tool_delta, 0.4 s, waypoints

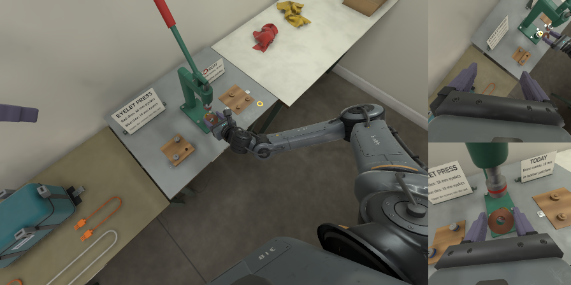R -8 639 364, -50 47 73, 82 0 57, 57. L -416 281 183, 14 90 40, 95 -1 -30, 94. Base. Camera 750, 0 93 36, 100 0 0

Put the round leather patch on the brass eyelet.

R511505539500501500494 L500500500 B500500500
